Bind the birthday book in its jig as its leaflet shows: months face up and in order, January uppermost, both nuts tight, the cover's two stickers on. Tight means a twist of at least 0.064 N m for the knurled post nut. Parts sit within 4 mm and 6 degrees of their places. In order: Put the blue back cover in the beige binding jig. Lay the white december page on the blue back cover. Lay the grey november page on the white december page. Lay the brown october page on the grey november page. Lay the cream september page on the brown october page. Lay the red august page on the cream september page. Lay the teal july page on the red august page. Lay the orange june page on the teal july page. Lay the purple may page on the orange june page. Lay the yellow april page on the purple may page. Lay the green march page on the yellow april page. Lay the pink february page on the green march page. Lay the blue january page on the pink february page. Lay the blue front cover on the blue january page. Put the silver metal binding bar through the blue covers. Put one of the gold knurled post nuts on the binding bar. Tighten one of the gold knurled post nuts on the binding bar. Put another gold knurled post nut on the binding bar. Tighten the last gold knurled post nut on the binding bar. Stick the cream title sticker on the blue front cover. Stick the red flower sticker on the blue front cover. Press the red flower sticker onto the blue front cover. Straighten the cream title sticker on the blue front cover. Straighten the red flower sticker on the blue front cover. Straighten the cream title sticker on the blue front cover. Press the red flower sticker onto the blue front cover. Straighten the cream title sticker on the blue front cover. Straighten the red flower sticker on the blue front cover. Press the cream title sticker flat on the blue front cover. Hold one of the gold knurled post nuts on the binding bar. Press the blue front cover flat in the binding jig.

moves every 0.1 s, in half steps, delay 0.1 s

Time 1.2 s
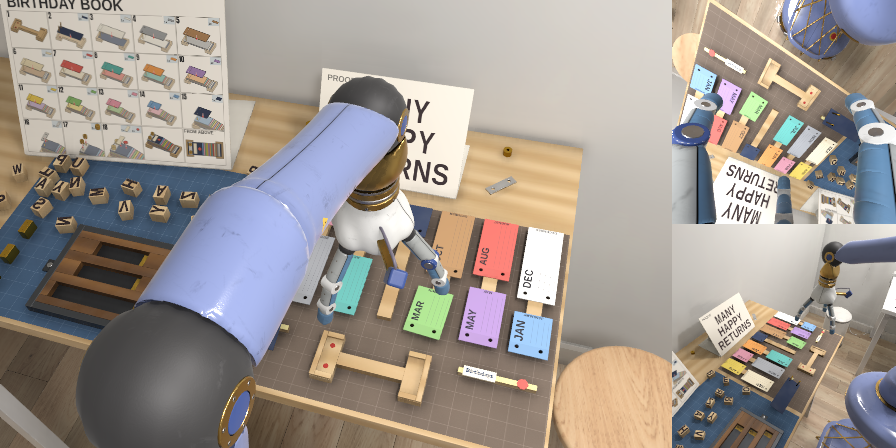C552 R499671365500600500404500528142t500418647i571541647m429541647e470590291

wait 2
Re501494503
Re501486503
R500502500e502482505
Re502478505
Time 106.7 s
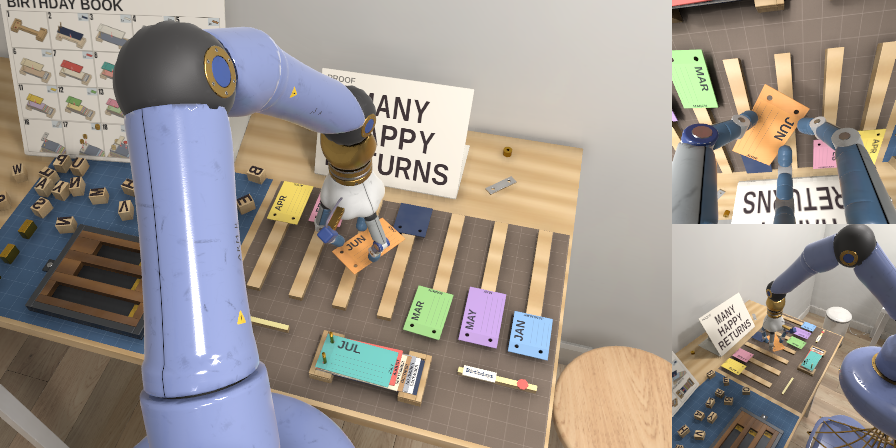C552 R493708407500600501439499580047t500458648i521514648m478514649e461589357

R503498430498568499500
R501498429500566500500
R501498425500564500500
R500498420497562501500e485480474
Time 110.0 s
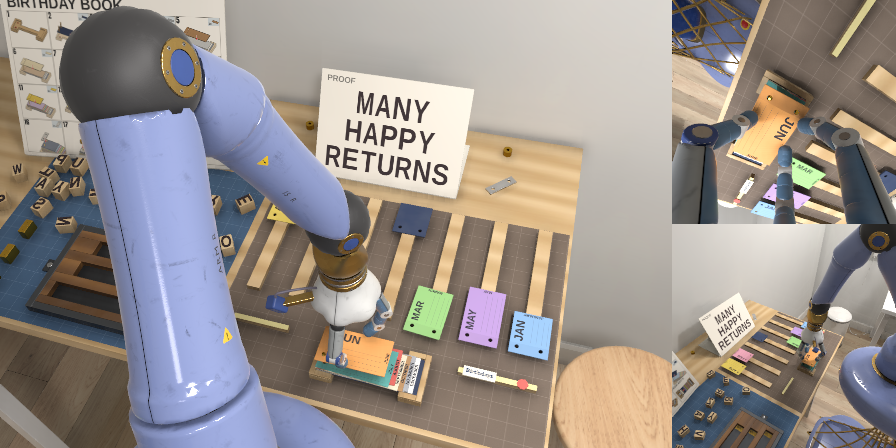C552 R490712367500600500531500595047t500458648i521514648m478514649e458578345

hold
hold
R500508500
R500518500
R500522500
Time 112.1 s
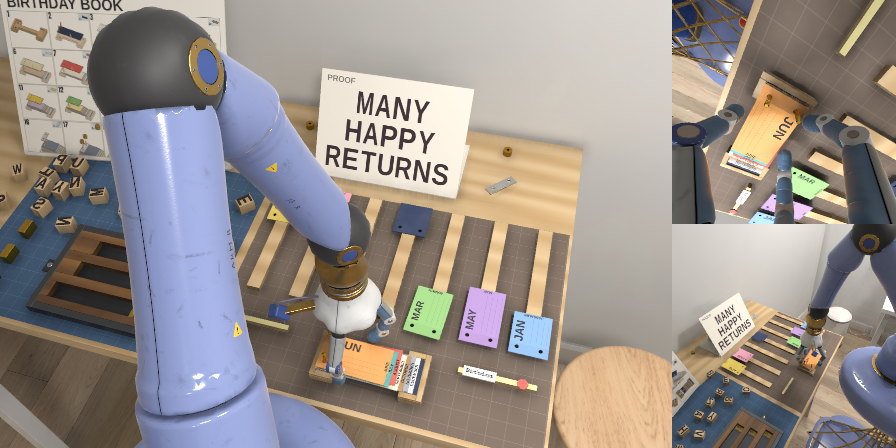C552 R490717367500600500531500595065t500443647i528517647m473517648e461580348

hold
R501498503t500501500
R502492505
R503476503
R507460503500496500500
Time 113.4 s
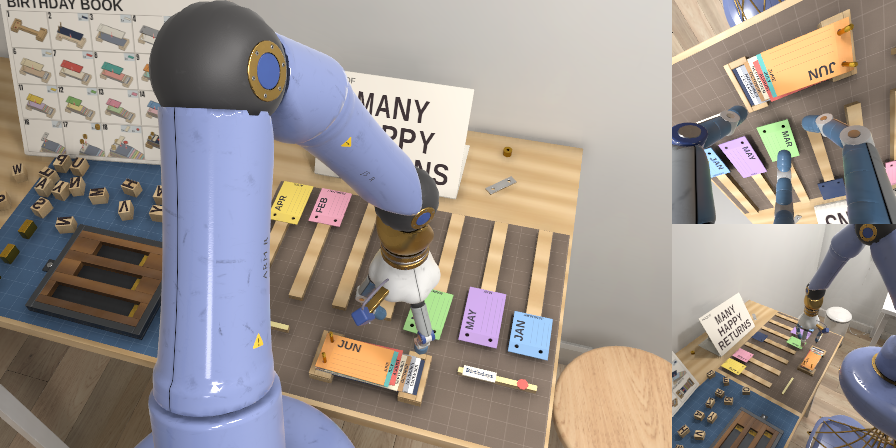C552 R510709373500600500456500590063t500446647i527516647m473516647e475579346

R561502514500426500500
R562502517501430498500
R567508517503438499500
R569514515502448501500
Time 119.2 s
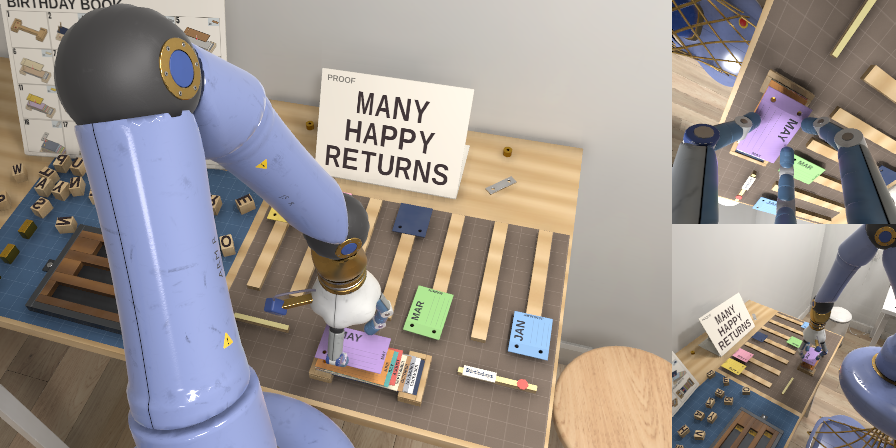C552 R489710366501600502530498595049t500462647i524518649m477518649e459575342

R500502500
hold
R498500499
R499500497
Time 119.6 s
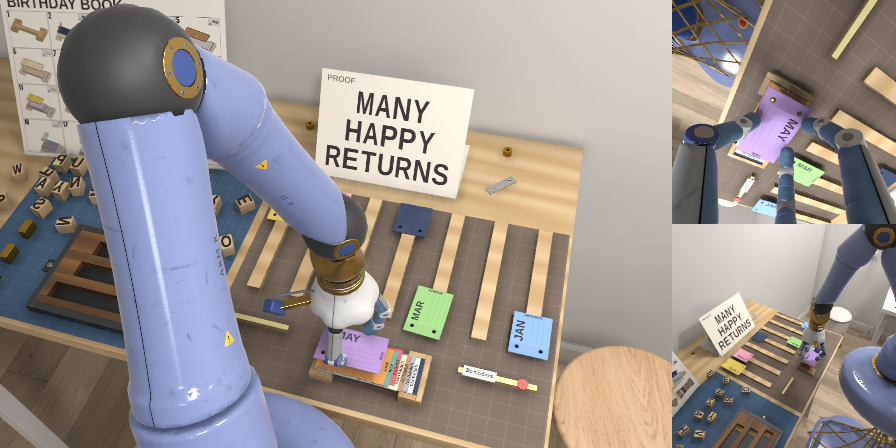C552 R489711367501600502530498595049t500462647i524518649m477518649e459576343

R502500496
R503500499
R502502501
R502502501
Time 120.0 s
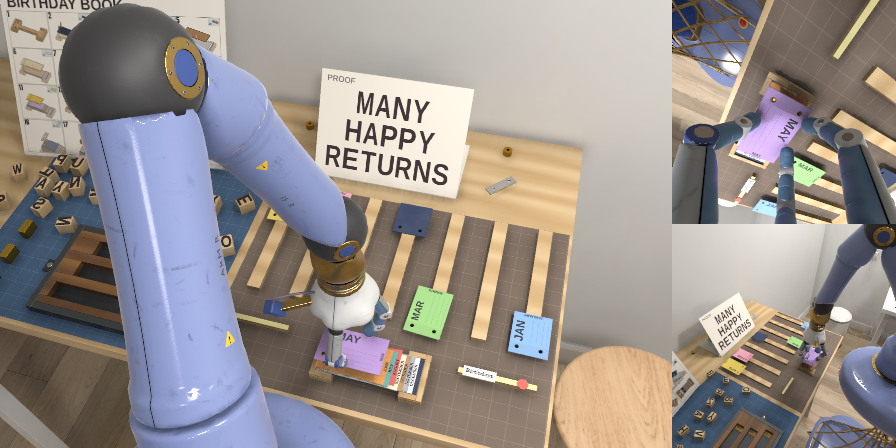C552 R489711366501600502530498595049t500462647i524518649m477518649e459576343

R502502501
R500502500
R497502501
hold
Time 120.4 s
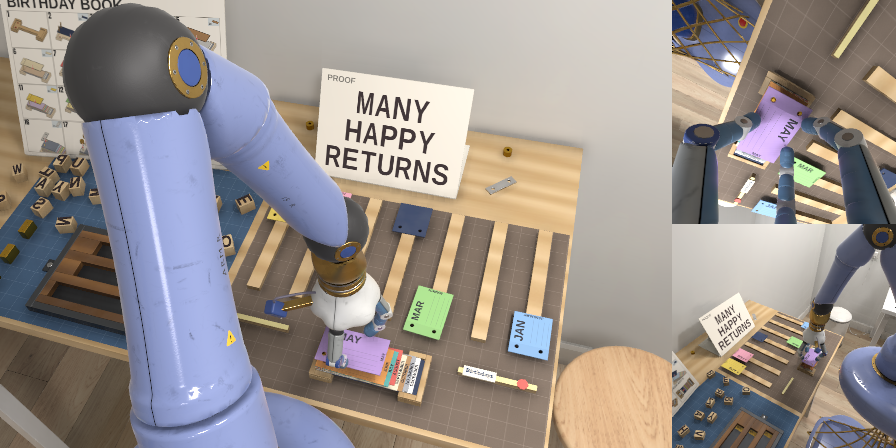C552 R489712366501600502530498595049t500462647i524518649m477518649e460576343

R500500500
hold
hold
R500508500
R501516498
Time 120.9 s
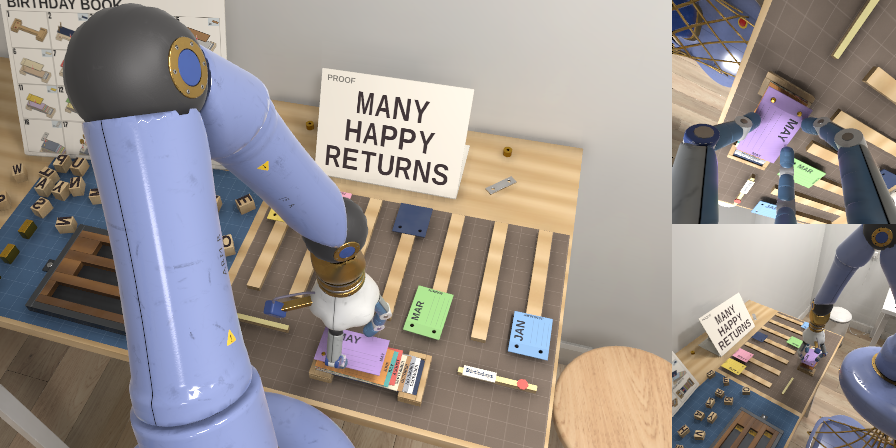C552 R489712367501600502530498595049t500462647i524518649m477518649e460576343

R501518498
R500518500
R499512502
Rt500501500i496493498
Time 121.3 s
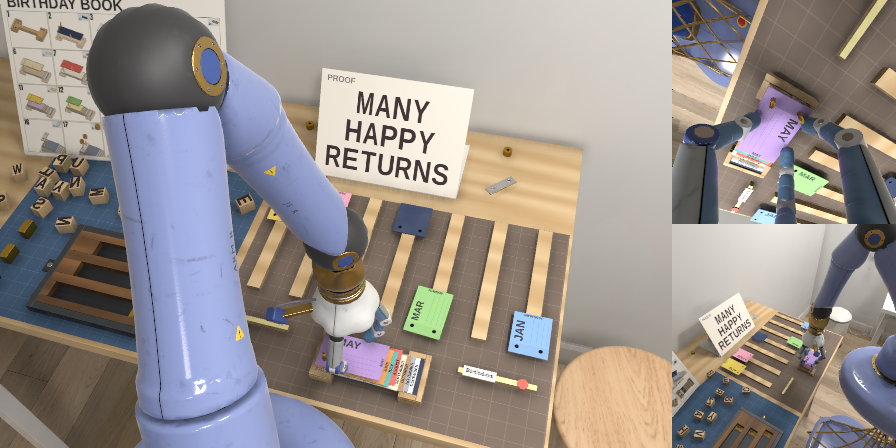C552 R489716366501600502530498595049t500462647i524518649m477518649e462578346

hold
Rt500503499
Rt500506499
Rt500510498
Rt500496499i502501500m498501500
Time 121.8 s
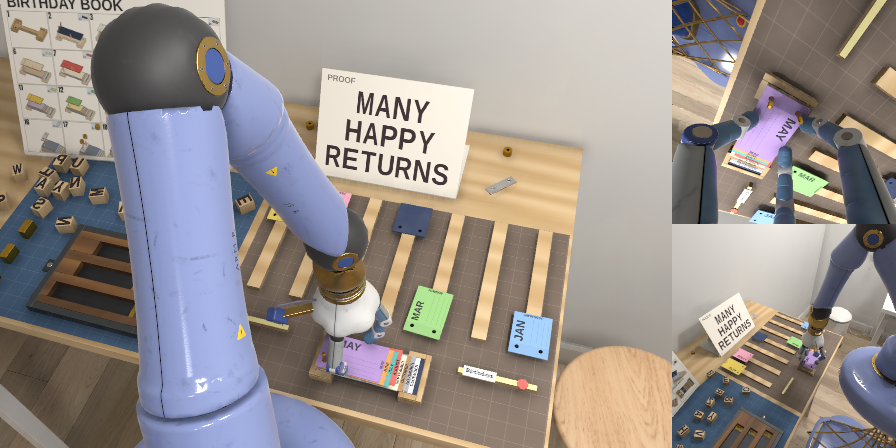C552 R489716367501600502530497595049t500459647i523516649m477515649e463579347

R501500498t500486500i504502500m496502500
Rt500483500i505502500m495502500
Rt500484499i505502500
R500500500t500495500i501500500m499500500
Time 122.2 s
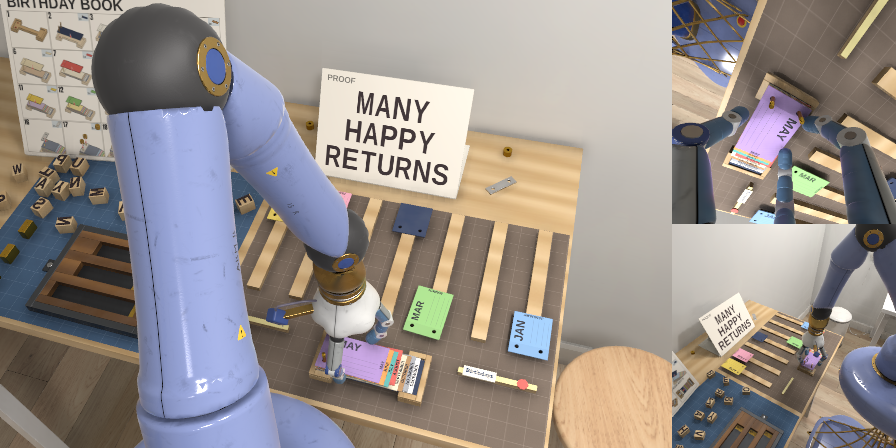C552 R489716366501600502530498595063t500445647i527518649m473517649e463579347

Rt500501500i500498499m501499499
Rt500504500m500499498
Rt500503500i500498498
Ri500497498
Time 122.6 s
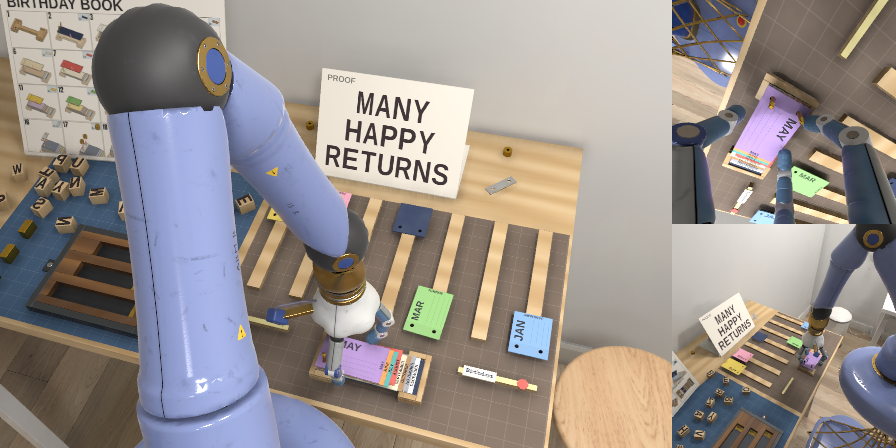C552 R489716366501600502530498595064t500444647i527518648m473516647e463579347

Ri501497498
Ri500495498
hold
Ri499494500
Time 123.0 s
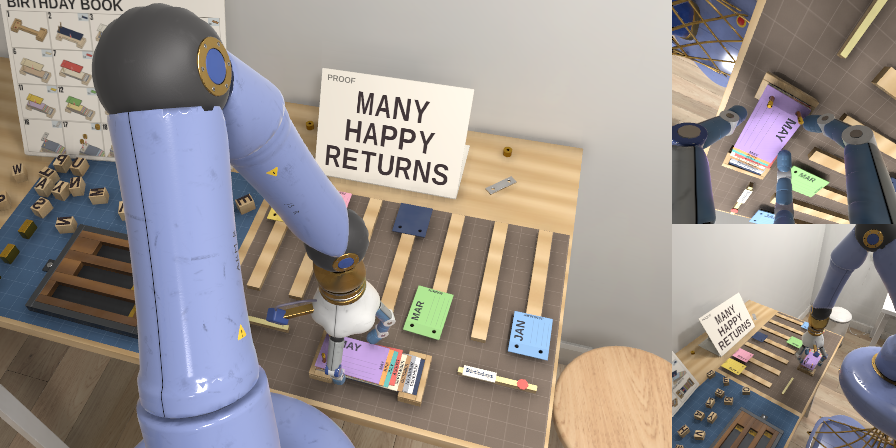C552 R489716367501600502530497595064t500445647i528517646m473516647e463579347

Ri498494501
R499498502i497493502
R500494504i496493501
R500478504
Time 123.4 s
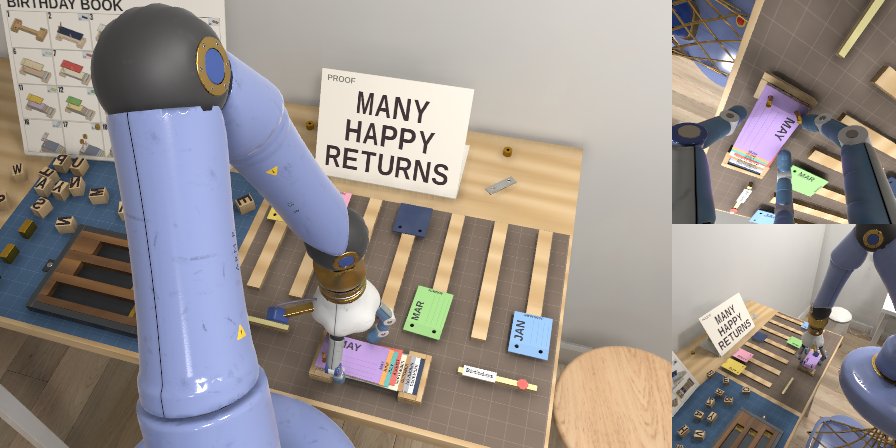C552 R489716367501600502531497595063t500445647i527515648m473516647e463579347

R499462508500498500500i497497499
R485466537500488500500i500502498
R472478573500474500500i502505499
R466490588498460499500i503505500e459524520
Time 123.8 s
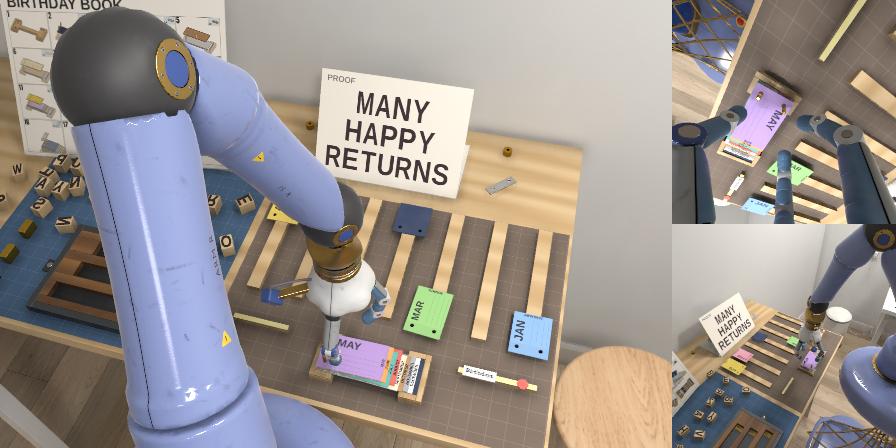C552 R487709373500600503524497597060t500445647i524512647m473516647e457576343

R466498588498450499500i503503500e470528526
R468502582500444500500e485528526
R471502577500442500500e495526524
R470502574500440500500e498524525
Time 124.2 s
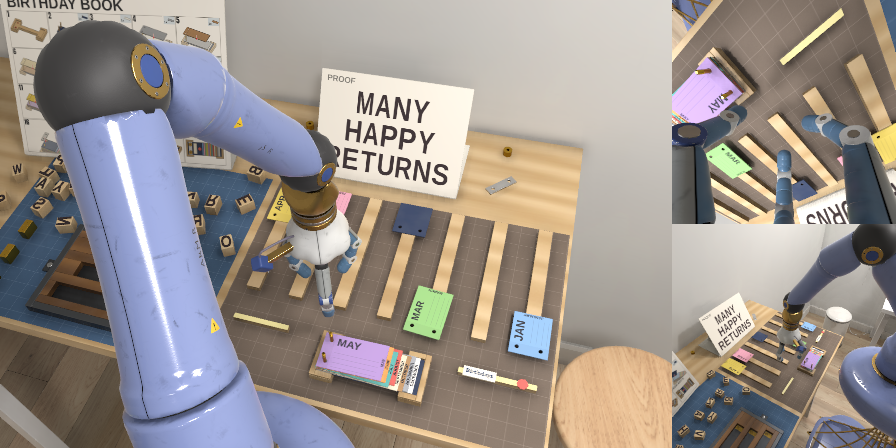C552 R480709390500600501491499600063t500445647i527516647m473516647e451582348

R470502574501436503500e500526526
R472502573501438503500e503528525
R470502574500438500500
R470502574500438500500
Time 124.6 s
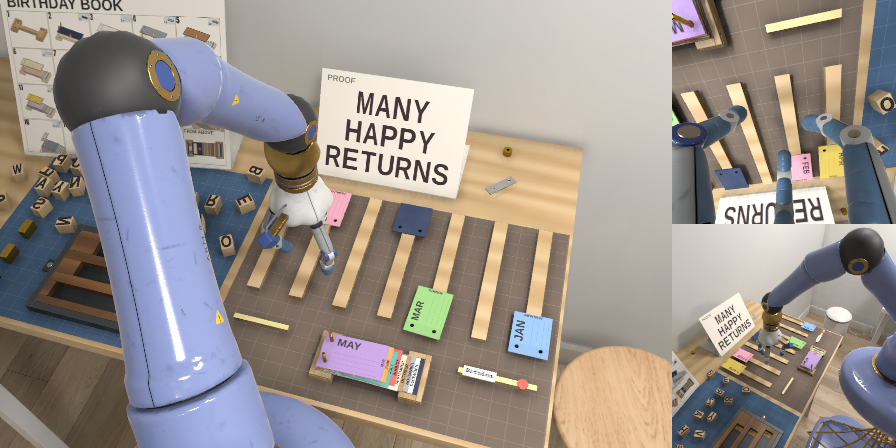C552 R474709406499600500446500584063t500445647i528516647m473516647e450589354

R471502577502440501500
R469502580502444501500
R468502584503448499500
R464508589503460499500
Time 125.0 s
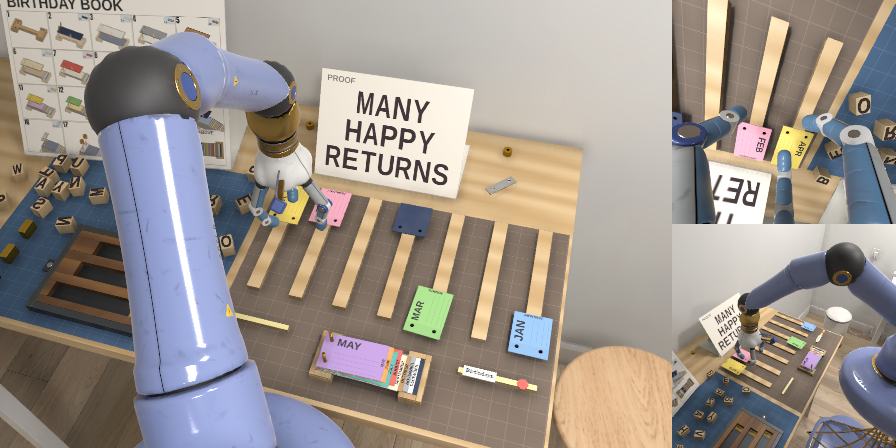C552 R466710426500600499411500546063t500445647i528516647m473516647e451597361

R464514587502472501500
R477528562502484501500
R490538529
R497526507
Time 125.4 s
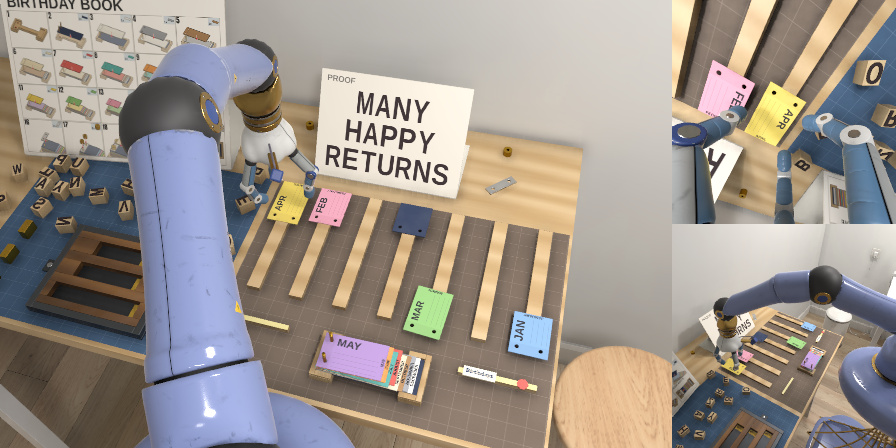C552 R459714441501600499404501529063t500445647i528516647m473516647e452612369

R500510500
hold
hold
R499508497
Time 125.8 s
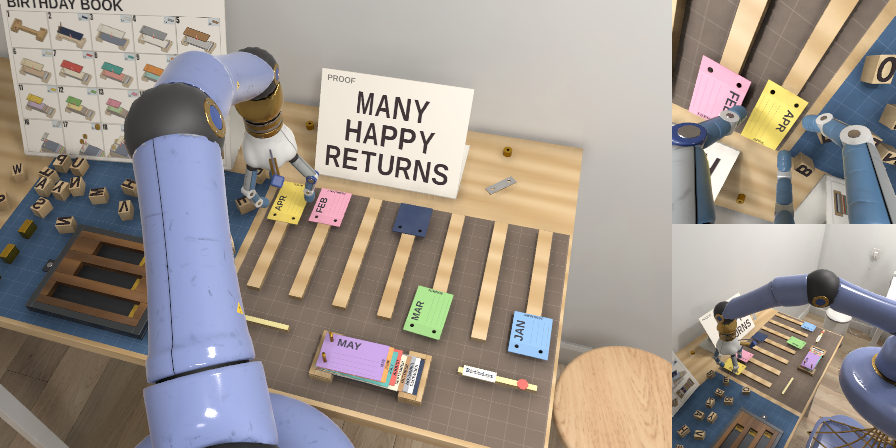C552 R459717441500600500404500529063t500445647i528516647m473516647e452615370

R497518497
R497520497500502500500
R499516497
R500510500
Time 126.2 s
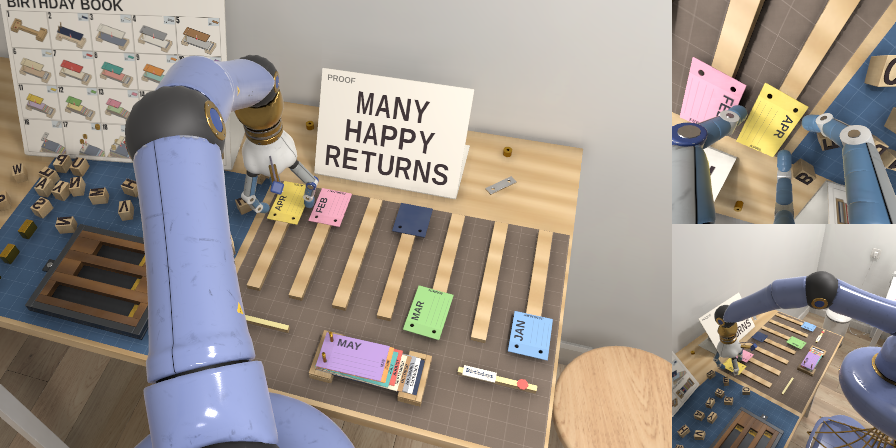C552 R459720441500600500405500530063t500445647i528516647m473516647e452616371

R500504500
R500502500
hold
hold
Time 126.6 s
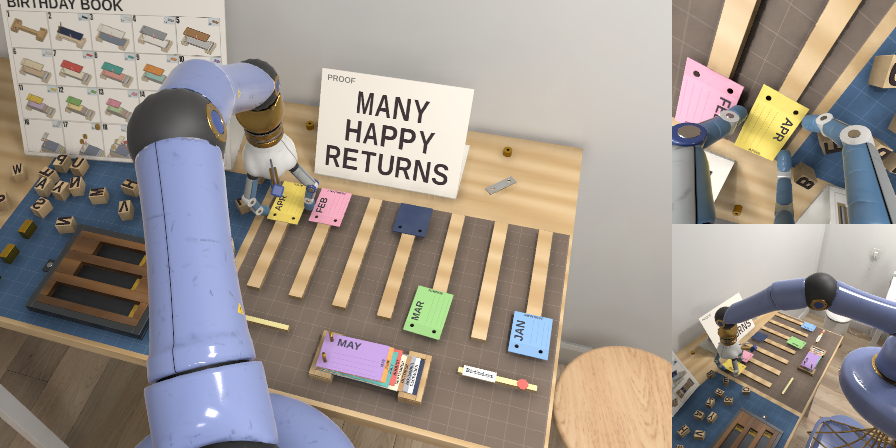C552 R459722441500600500405500530063t500445647i528516647m473516647e452617371

hold
Rt500515500i495497501m505496501
hold
Rt500514500i494497500m506496500
Rt500515498i493496499m507495498
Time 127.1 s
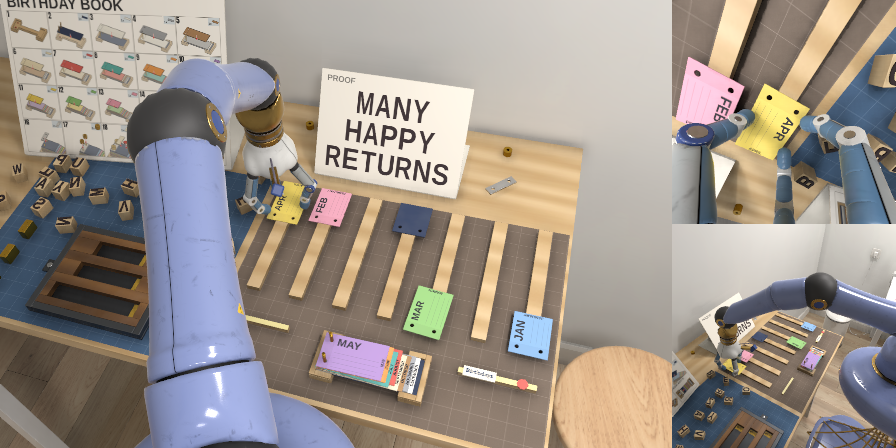C552 R459721441500600500405500530051t500457647i525514648m476515648e452617371

Rt500515497i493495498m507495498
Rt500517497i494495499m505495499
Rt500518496i495494499
Ri496494499
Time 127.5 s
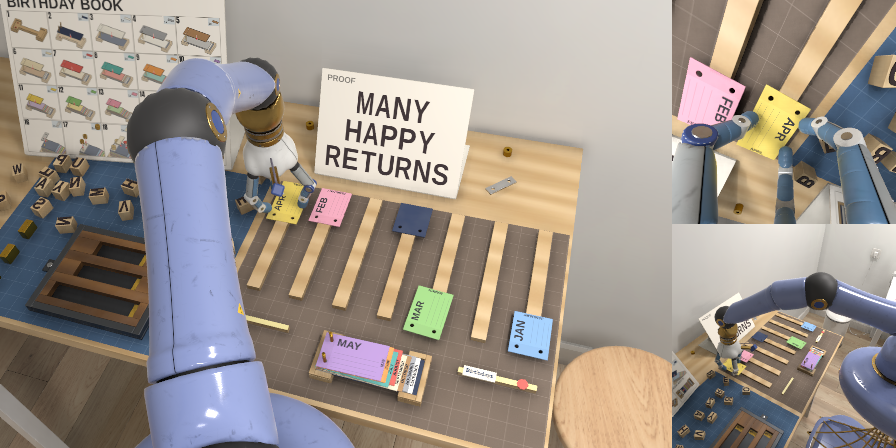C552 R459721441501600500405500530048t500459647i522515648m478515648e452617371

Rt500518495i496493498m504493498
hold
hold
R498484499e493490495
R500462496e491474490
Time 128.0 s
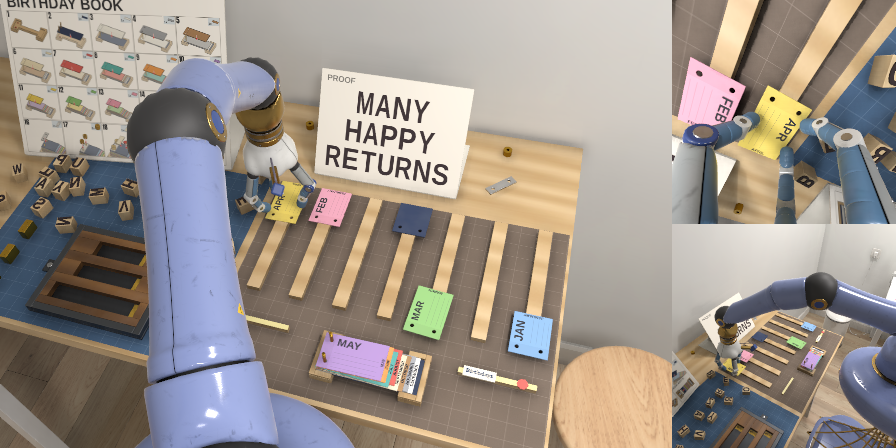C552 R459721441500600500405500530048t500461647i522517649m478517649e452617371

R511442479500510500500
R520434456500524500500
R529456434500538500500
R534484421500550500500
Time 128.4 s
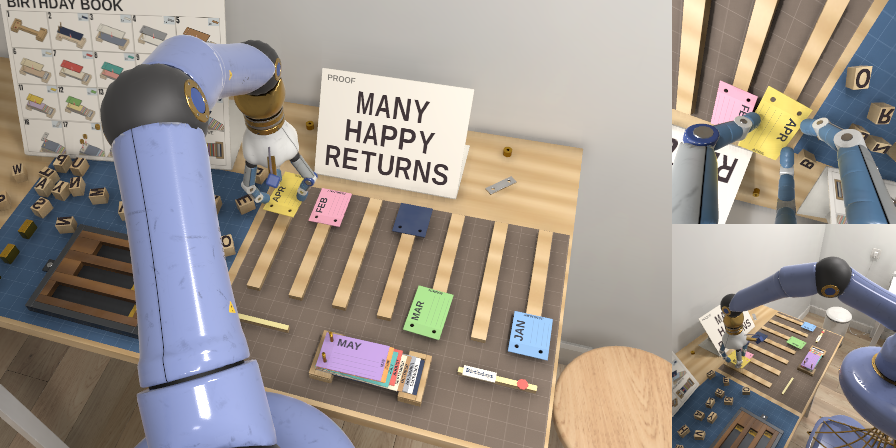C552 R462709434500600501409500542048t500461647i522518649m478518649e450606366

R538496418498558499500
R538498418497560501500
R537498420497562501500e492464471
R536498424498562499500
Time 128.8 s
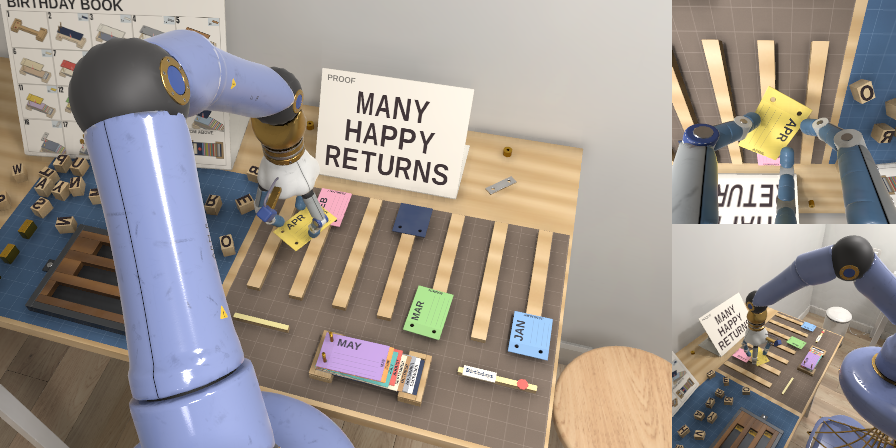C552 R470708416499600501436499576048t500461647i522518649m478518649e450593358

R534498423498564499500
R534498423498564499500
R534500421498564499500
R537500420498562499500
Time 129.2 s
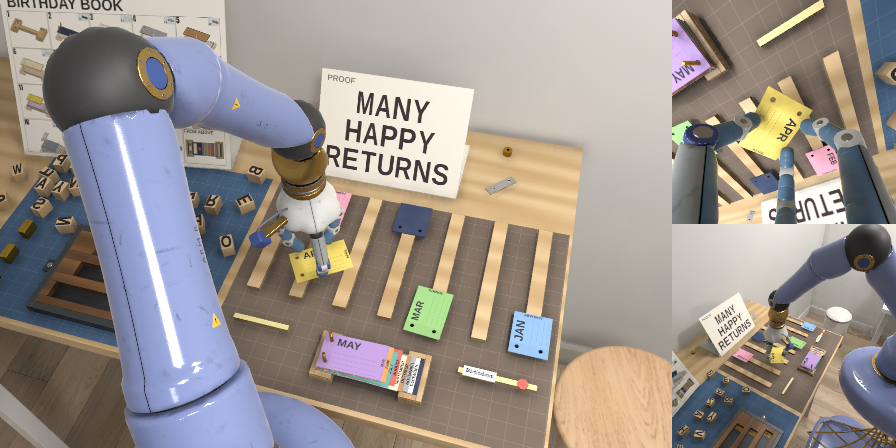C552 R477707402500600501473499596048t500461647i522518649m478518649e450586352

R538498418497556501500
R539498415497552501500e509478478
R542500407498540499500
R541502406498528499500
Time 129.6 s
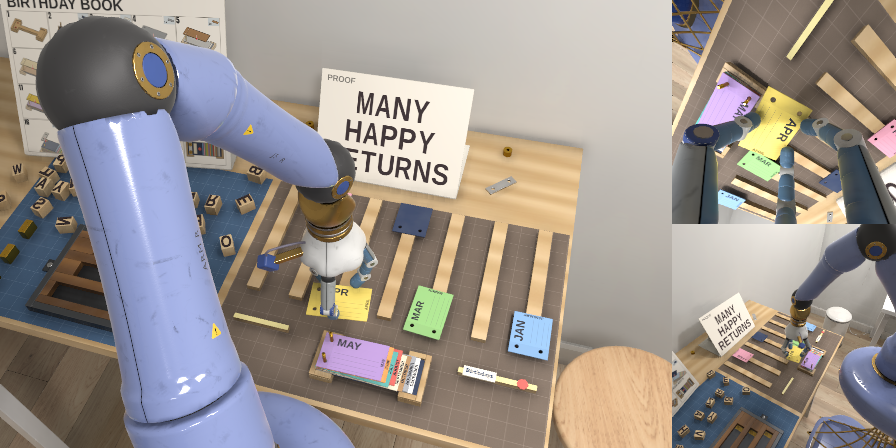C552 R485707384500600501517499598048t500462647i522518649m478518649e452580346

R532506427498514499500
R521508454
R510508476
R505504487
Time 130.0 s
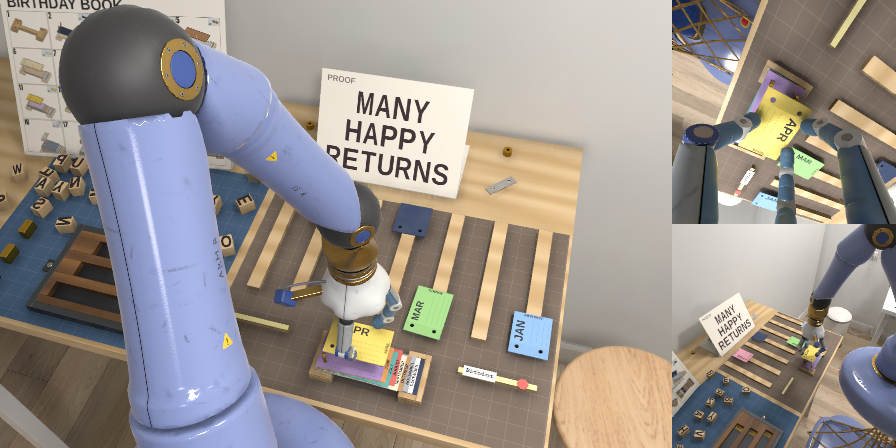C552 R493709367500600501530499595048t500462647i522518649m478518649e459576343

R502502494
hold
hold
hold
R489500500503500499500
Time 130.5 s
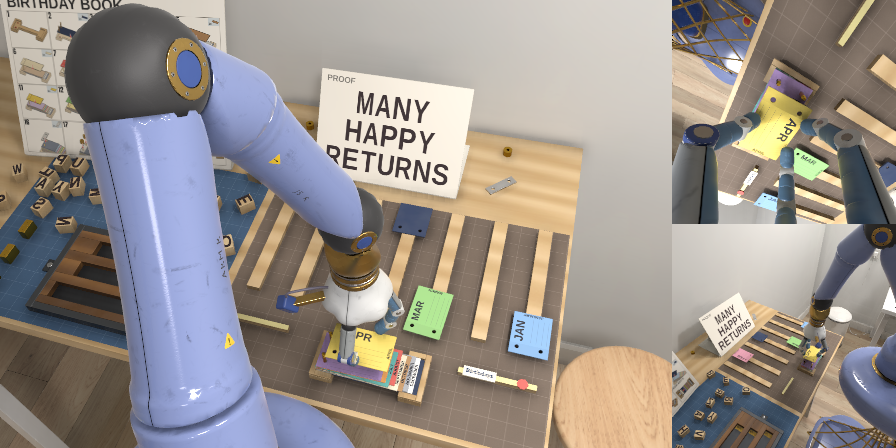C552 R493709366500600500530500595048t500462647i522518649m478518649e460576343

R478502500506500500500
R480504501504500500500
R488506502
R495506502
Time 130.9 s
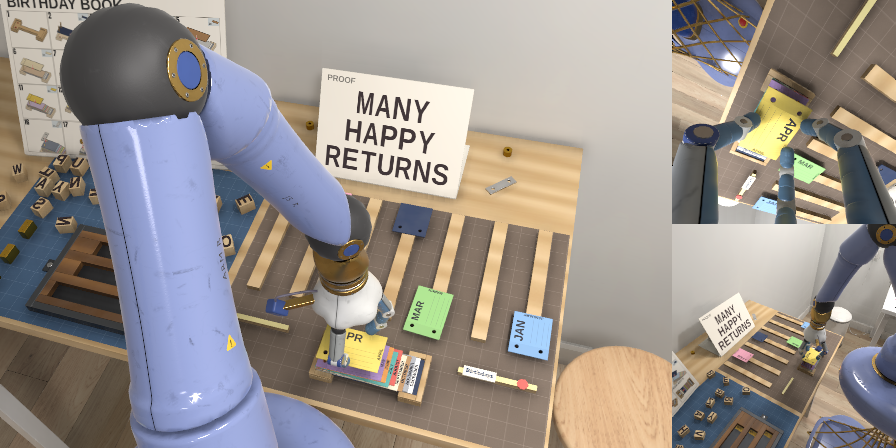C552 R490710366501600503530497595048t500462647i522518649m478518649e460575341

R499504502
R499502502
R497500501
R499500497
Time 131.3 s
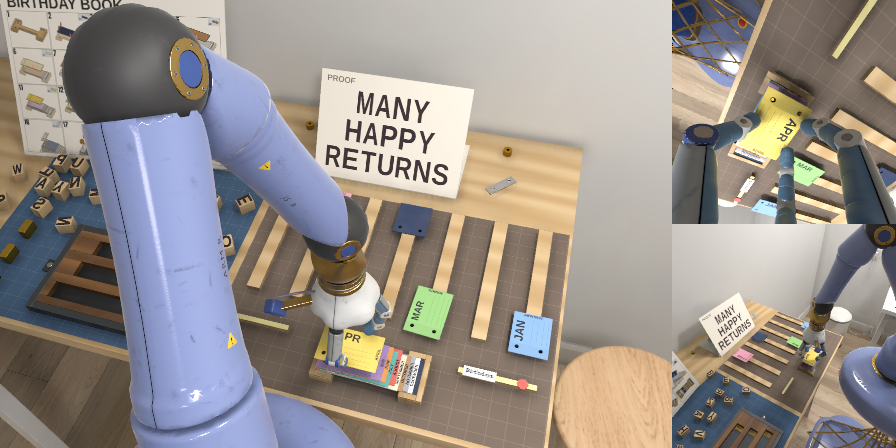C552 R489711367501600503530497595048t500461647i522518649m478518649e460576342

R500500496
R502500496
R503502499
hold
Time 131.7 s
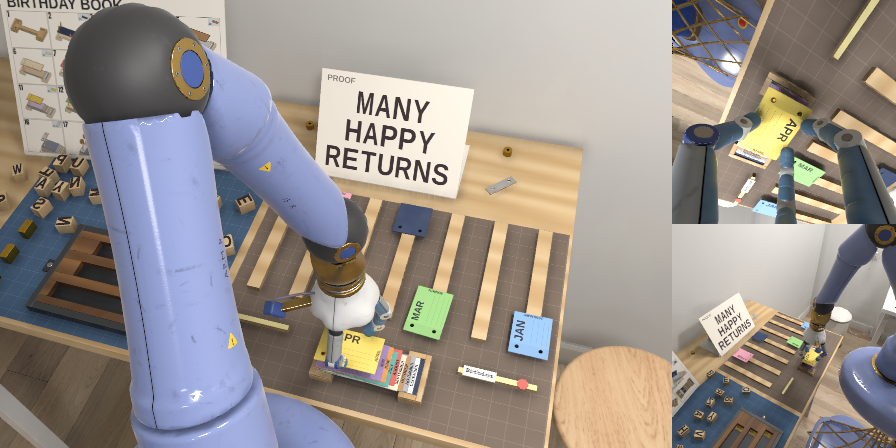C552 R489711366501600503530497595048t500462647i522518649m477518649e460575342

R502500501
R501502503
R499504502
R500510500
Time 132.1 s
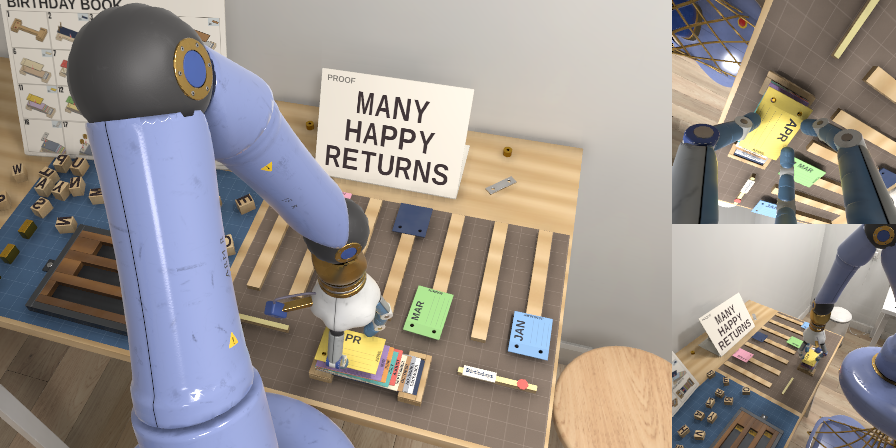C552 R490712366501600503530497595048t500462647i522518649m478518649e461576343

R498514499
R500516500
R500516500
R500510500
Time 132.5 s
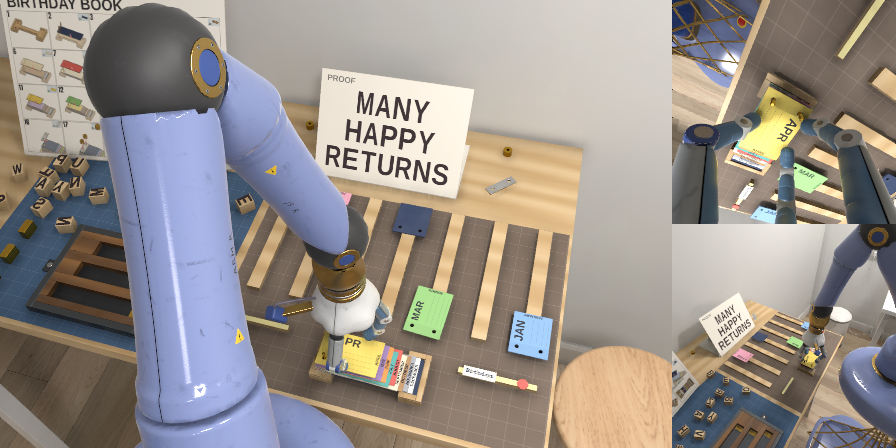C552 R489715366501600503530497595048t500462647i522518649m478518649e462577345

R500504500
hold
hold
hold
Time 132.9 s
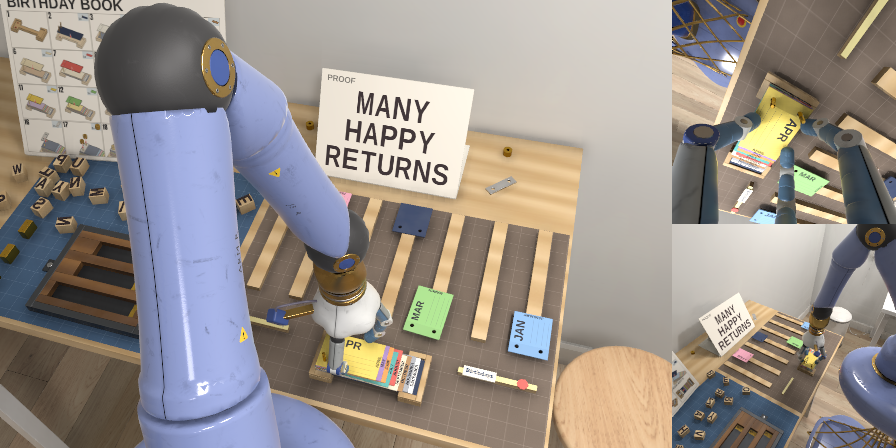C552 R489716366501600503530497595048t500462647i522518649m478518649e464578346

Rt500487500i502501500m498501500
Rt500483501i504502500m496502500
Rt500483501i505504500m495504500
Rt500484499i505504500m497503500
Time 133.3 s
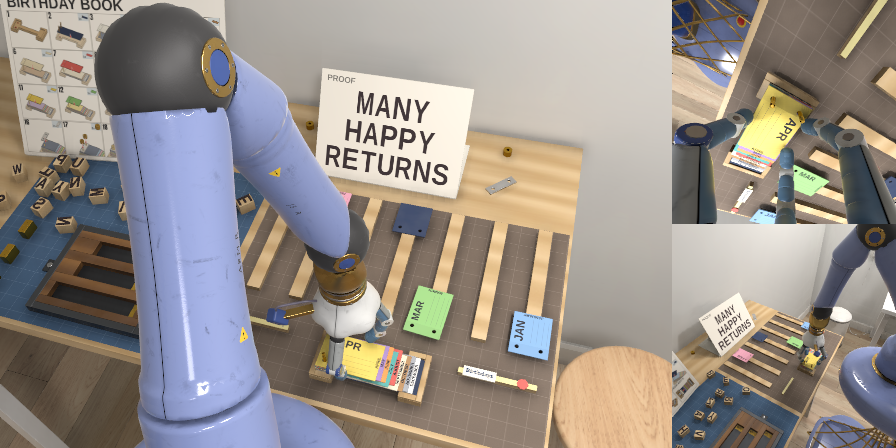C552 R489716366501600503530497595059t500449647i524519649m475519649e464578346

Rt500495499i502499499m499499499
Rt500501500i501496499m500497499
Rt500505500m499496499
Rt500504500i501497499
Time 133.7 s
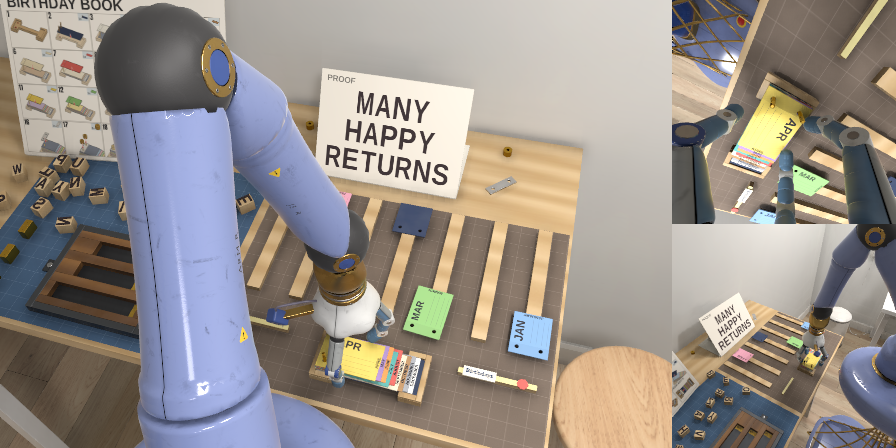C552 R489716366501600503530497595066t500443647i527518648m474518648e464578346

Ri501497498m499499499
Ri502496498
Ri502495498
Ri502494499
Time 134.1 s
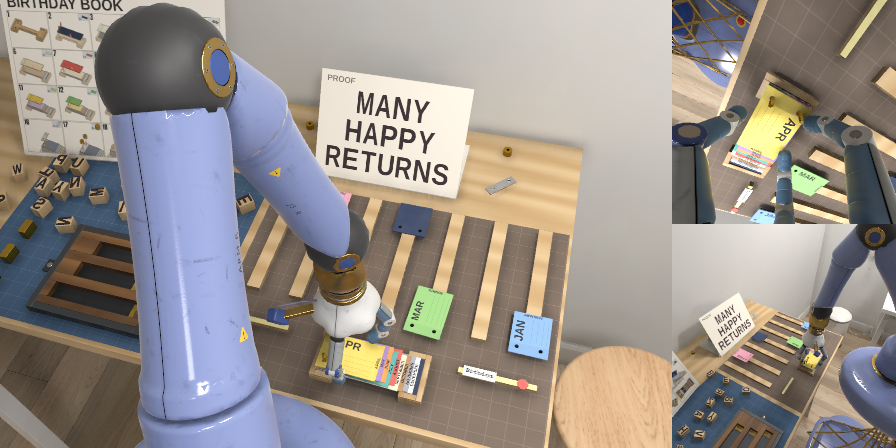C552 R490716366501600503530497595064t500445647i528517646m473517647e464578346

Ri501493500m499499500
R499498502i500492501
R500492504i499492502
R502478505500496500500
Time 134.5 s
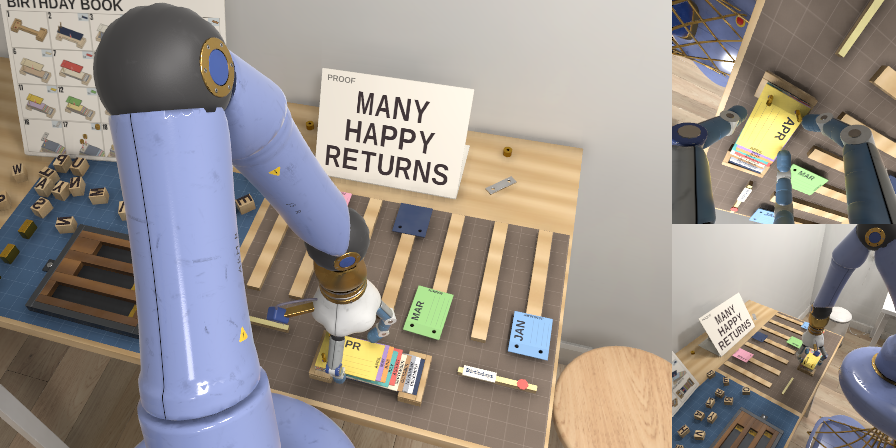C552 R490715367501600503530497595063t500445647i528515647m472516647e464578346

R507464505500488500500i498496501
R523470514500466500500i498502499m500501500e496490488
R540482525498442499500i500505499
R544494529497428501500i501505499
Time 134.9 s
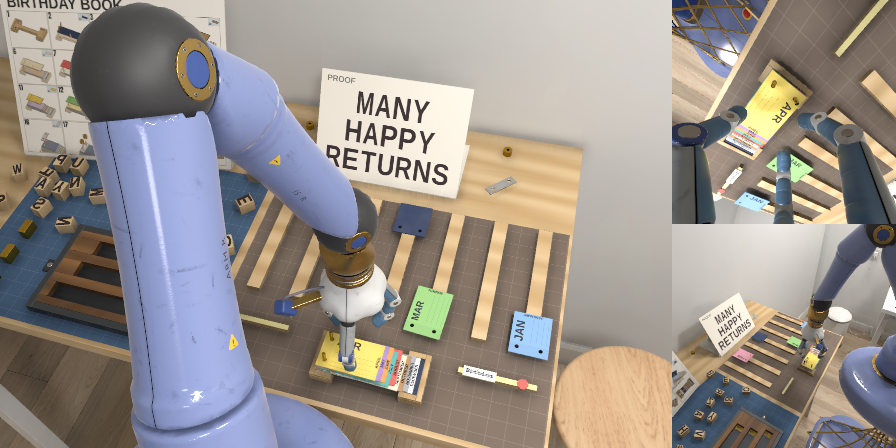C552 R493709369500600503511497599061t500445647i526512648m472516647e462576343

R542500528497422501500
R541502527498422499500
R539504527501422498500
R540504525501422498500e535512510
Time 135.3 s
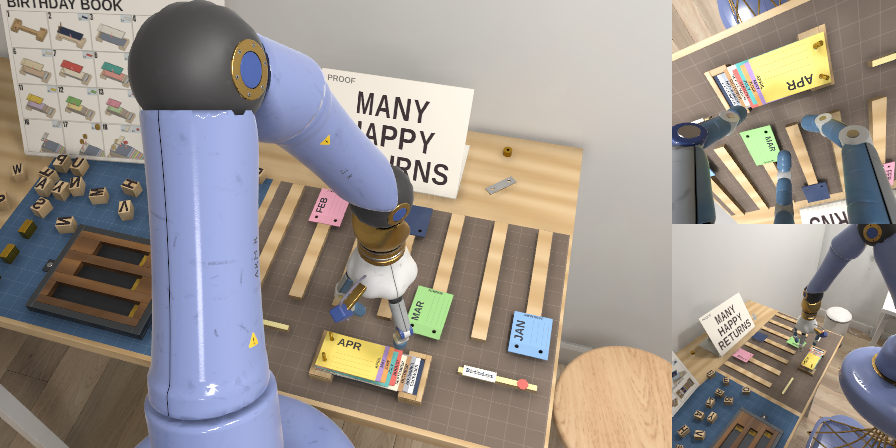C552 R501709375499600501460499592063t500445647i527515647m472516647e470578345

R541502526498424499500e531514513
R544508529498424499500e540518514
R544516529501434498500e541522515
R531528519503458499500
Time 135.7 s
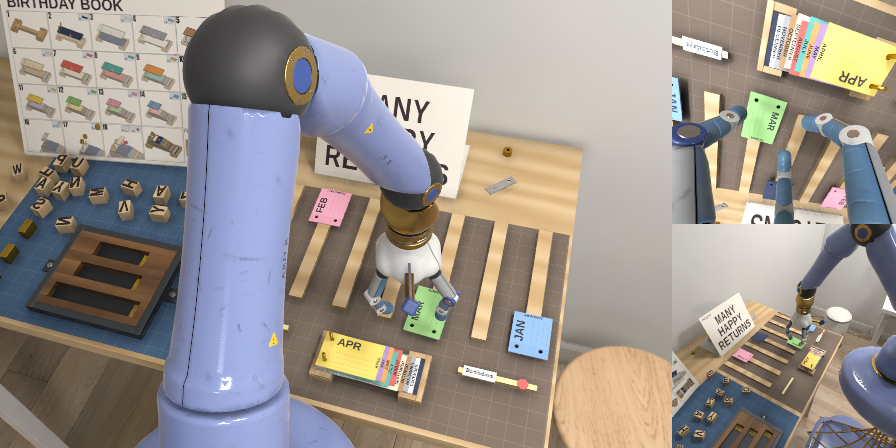C552 R512711382500600499412500548063t500445647i527515647m472516647e478581348

R513536510
R503524503501498498500
R500508500
hold
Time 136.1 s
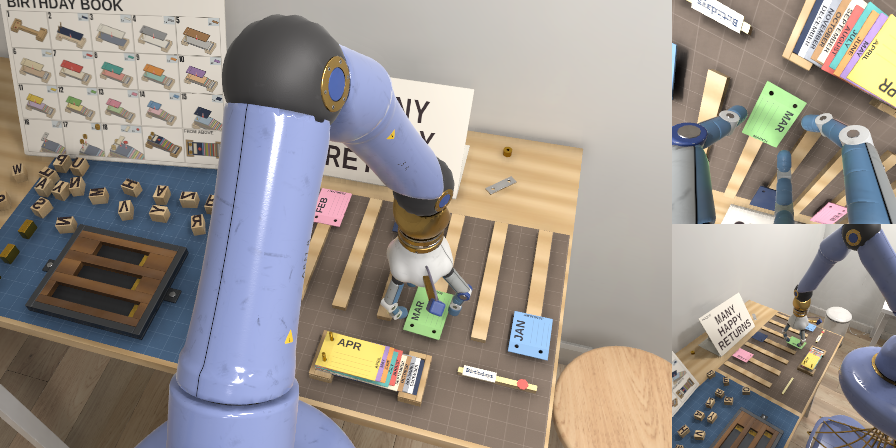C552 R515717384500600500407500536063t500445647i527515647m472516647e484586352

R500500500
R500502500
R500510500
R498520499
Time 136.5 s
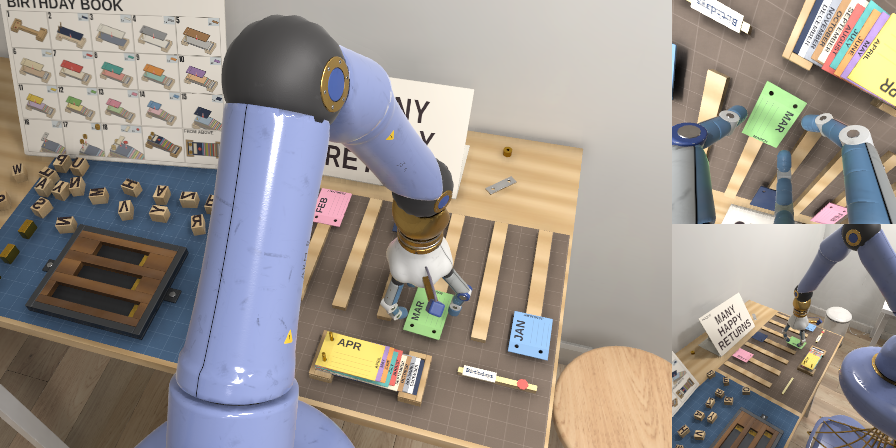C552 R515717384501600500407500537063t500445647i527515647m472516647e484586352

R498520499
R500514500
R500508500
R500506500
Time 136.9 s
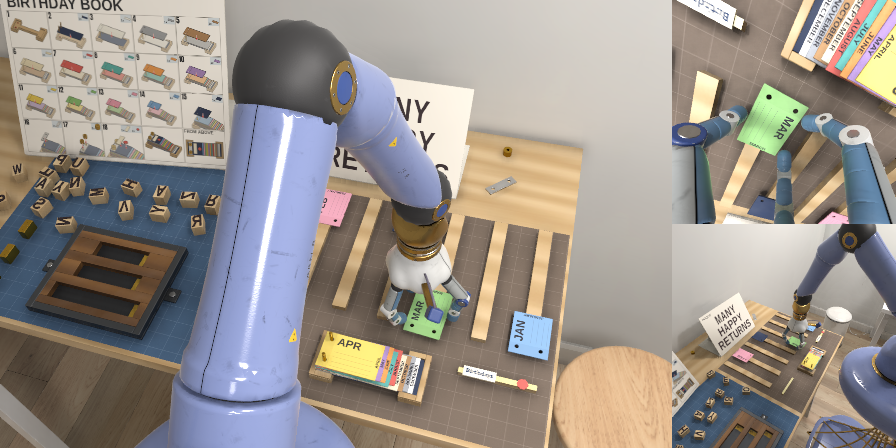C552 R515721384500600500407500537063t500445647i527515647m472516647e485588354

hold
hold
hold
Rt500514500i494497500m505497501
hold
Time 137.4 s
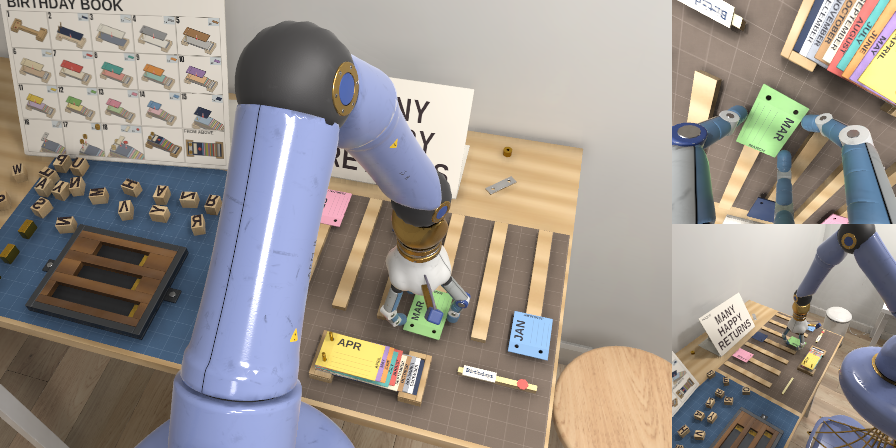C552 R515722384500600500407500537062t500446647i527515647m472516647e486589354

Rt500514499i494497500m505496500
R500500500499498502500t500514498i495496500m506495499
Rt500514498i495496500m506494499
R500502500500500500500t500514498i495494499
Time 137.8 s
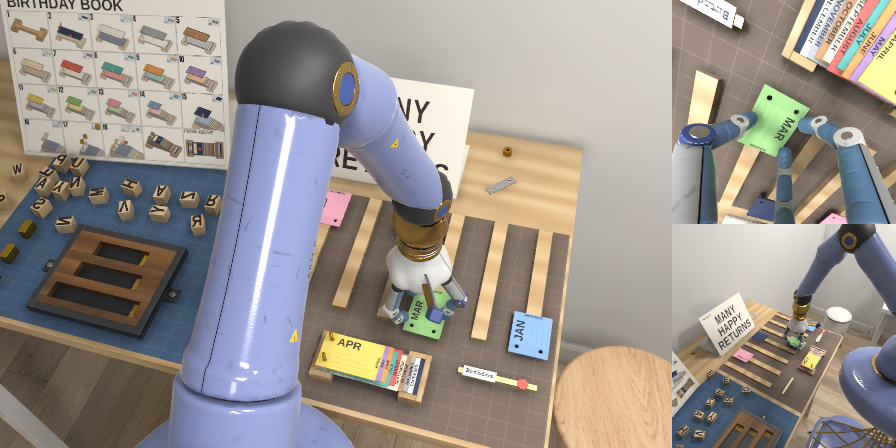C552 R515721384500600500407500536048t500458647i522514648m477515648e486589354

Rt500515497i493492497
Rt500516497i493489496
Rt500517496i494488496
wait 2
R498484499499502502500
R498466499499510502500
